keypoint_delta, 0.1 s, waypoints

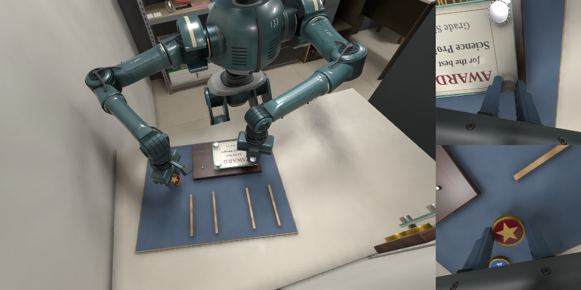R -206 621 309, 0 100 -1, -24 -1 -97, 44. L 79 619 381, 0 100 0, 97 0 -24, 20. Base. Camera 685, -7 81 59, 100 8 0

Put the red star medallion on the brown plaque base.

R541497527496499493504501512 L500500500480500506520500496 B500500500
